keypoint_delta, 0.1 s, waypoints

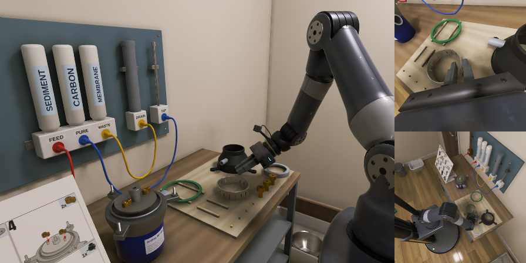R 137 390 792, -82 57 -3, -4 -1 100, 16. Base. Camera 457, -1 29 96, 100 4 0

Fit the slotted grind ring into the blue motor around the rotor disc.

R475515500 B500500500
